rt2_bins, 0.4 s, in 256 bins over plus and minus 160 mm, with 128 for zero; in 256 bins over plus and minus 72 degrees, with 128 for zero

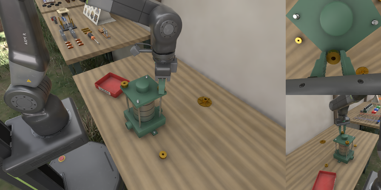R 473 -225 217, 0 0 -100, 57 82 0, 27. Camera 206 -574 604, 34 63 -70, 86 -51 -4

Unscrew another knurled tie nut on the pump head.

0 128 128 128 128 128 128 170
